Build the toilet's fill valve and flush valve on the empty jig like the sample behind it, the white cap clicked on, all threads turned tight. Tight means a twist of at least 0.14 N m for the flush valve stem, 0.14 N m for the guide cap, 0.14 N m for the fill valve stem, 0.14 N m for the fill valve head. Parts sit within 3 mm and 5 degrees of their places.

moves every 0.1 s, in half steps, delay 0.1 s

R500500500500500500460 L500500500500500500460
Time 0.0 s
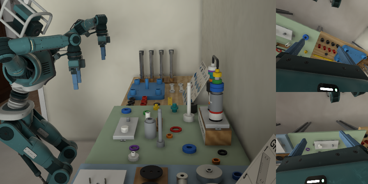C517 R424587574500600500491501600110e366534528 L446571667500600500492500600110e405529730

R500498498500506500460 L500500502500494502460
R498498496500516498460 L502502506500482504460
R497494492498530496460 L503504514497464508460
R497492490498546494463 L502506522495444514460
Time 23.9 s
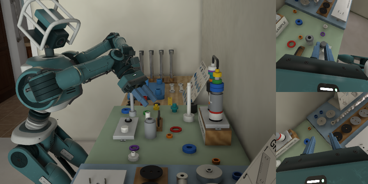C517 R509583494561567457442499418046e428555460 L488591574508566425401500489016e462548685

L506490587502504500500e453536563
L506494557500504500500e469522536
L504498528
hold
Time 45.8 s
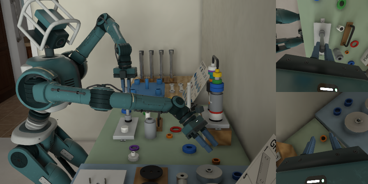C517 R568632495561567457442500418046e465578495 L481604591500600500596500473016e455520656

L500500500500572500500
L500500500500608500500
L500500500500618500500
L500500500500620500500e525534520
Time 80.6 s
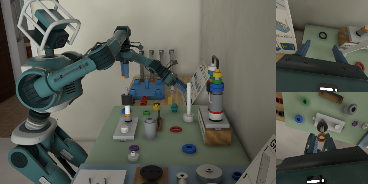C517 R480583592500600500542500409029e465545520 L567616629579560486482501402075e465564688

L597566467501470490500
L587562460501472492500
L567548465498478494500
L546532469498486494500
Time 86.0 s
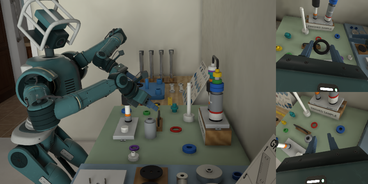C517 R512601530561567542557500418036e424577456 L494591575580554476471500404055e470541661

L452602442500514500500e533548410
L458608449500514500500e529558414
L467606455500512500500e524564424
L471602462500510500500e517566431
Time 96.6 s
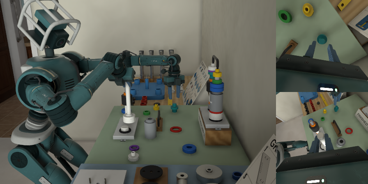C517 R483585561520567572596500473019e436576462 L546626629500600500591500542040e478576663

R475534510
R490530503
R498524500
R500520500
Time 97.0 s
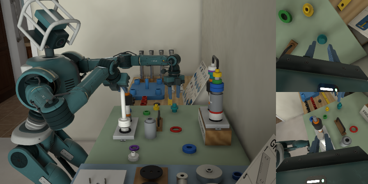C517 R478592563520567572596500473019e434578460 L546626629500600500591500542040e478576663

R500514500
hold
hold
R502498494500500500500
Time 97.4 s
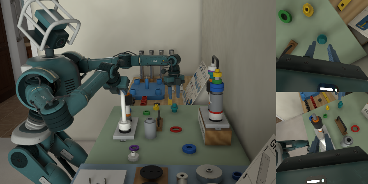C517 R478595564520566572597500474020e433580460 L546626629500600500591500542040e478576663

hold
hold
R500500498500500500500
hold
hold
R500500498
R500500500
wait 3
R500500500500500500510
R500500500500500500509
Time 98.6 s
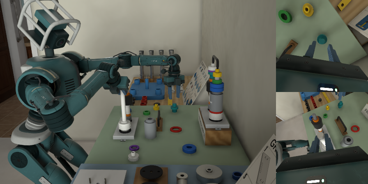C517 R478595564520567572597500474019e433580460 L546626629500600500591500542040e478576663

hold
hold
hold
R500498498484500505500
R500496496457500513500
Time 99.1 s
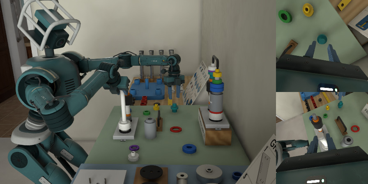C517 R478595564520567572597500474028e433580460 L546626629500600500591500542040e478576663

R500496498435488515500
R498498500423470516500
R496500498419448508500
R496500496422426500500e570426612
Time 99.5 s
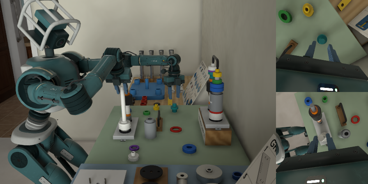C517 R478594563507592539599499484028e450568474 L546626629500600500591500542040e478576663

R496500494444410494500e536436579
R498500496474398494500
R500500496494392496500e501490508
R500500500502392498500e496492498
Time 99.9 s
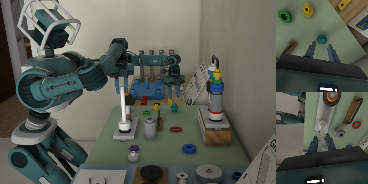C517 R477594562500600501593500537028e460557491 L546626629500600500591500542040e478576663

R500500500502390498500
R500502500502390500500e498496500
R500502500500390500500
R500498500500390498500e502504502
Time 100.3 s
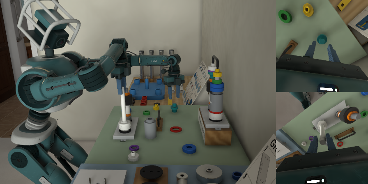C517 R477594562500600500529500596028e459556490 L546626629500600500591500542040e478576663

R500500500502390498500e498496500
R500500500502390498500
R500500500500390498500e504506502
R500502500500390500500
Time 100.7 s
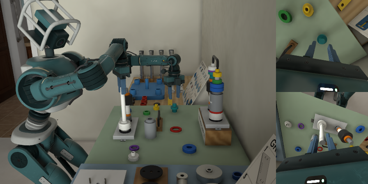C517 R478594562500600501460500591028e459556490 L546626629500600500591500542040e478576663

R500500500500416500500
R500500500500462500472
hold
R500500500500500500500
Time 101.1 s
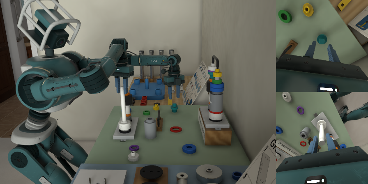C517 R477594562500600500411500546025e460559491 L546626629500600500591500542040e478576663

hold
hold
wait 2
R500500502500530500500
R500500502500578500500
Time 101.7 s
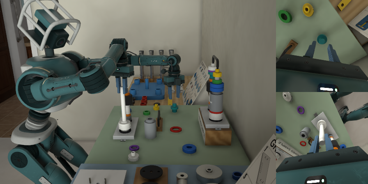C517 R478594562500600500411500546019e460559491 L546626629500600500591500542040e478576663

R500500500500610502500e490476497
R500500500500618502500
R500500500500620502500
R502500500500620502500e490474499
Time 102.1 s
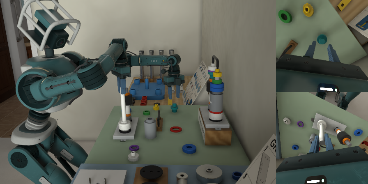C517 R477594562501600500461500592019e459555490 L546626629500600500591500542040e478576663

R502500498500620502500
R502500498500620502500
R502500496500620504500e488474499
R502500496500620502500
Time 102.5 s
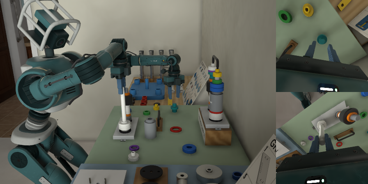C517 R477595562501600500546499589019e457550490 L546626629500600500591500542040e478576663

R500498496500622502500
R500498494500620502500e486474499
R500498494500620502500
R500498494500620502500e482468501
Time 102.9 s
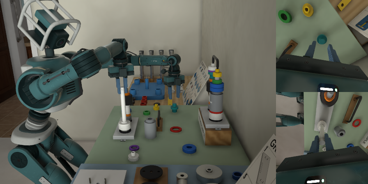C517 R478595563501600500598499521019e454544491 L546626629500600500591500542040e478576663

R498498494500622502500
R498498494500620504500
R496498496500620504500e482468505
R496498496500620504500
